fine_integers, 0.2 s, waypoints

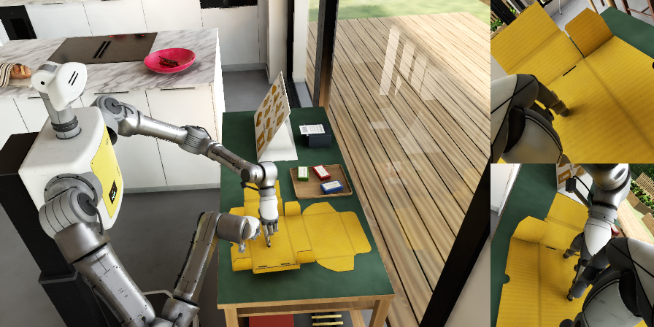R 516 -90 949, 0 6 -100, 48 88 5, 16, tips 16 28 122, 17 74 124, 7 47 80, -11 44 71. L 604 46 834, 1 -1 -100, 1 100 -1, 72, tips 9 10 133, 16 -110 135, 7 -47 81, -11 -44 71. Base. Camera 469 -966 1967, 5 79 -61, 99 -11 -5
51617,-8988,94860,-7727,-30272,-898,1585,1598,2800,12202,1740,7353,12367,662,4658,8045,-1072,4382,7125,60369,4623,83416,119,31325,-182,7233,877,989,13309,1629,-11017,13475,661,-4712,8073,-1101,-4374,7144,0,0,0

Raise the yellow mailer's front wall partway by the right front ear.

50300,-9771,93384,-5337,-30827,-348,1537,1628,2786,12207,1726,7339,12365,659,4672,8071,-1070,4382,7135,60249,4732,81992,-130,31411,-17,5752,1081,-631,13604,1596,-9761,13789,662,-4693,8104,-1103,-4370,7137,2,27,1
